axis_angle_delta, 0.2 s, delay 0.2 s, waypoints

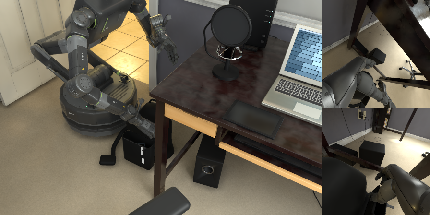R 571 -166 274, -2 42 -91, 100 4 0, 26, tips 16 18 125, 15 73 126, 6 44 74, -10 40 66, -21 39 60. L 509 50 638, 35 -85 -39, -65 -52 56, 96, tips 15 12 123, 21 -106 124, 4 -106 125, -13 -107 122, -28 -104 102. Camera 1256 -1209 1506, -40 65 -64, 84 54 2

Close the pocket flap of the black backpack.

right position: 0.2 -4.1 -2.2; rotation: 1.00 0.01 0.00 4.2; gripper: 0.1; thumb: 0.1 2.0 -0.4; index: 0.3 -2.4 -0.6; middle: 0.0 0.0 -0.2; ring: 0.0 0.0 -0.2; little: 0.0 0.0 -0.2
left position: 0.1 0.1 0.0
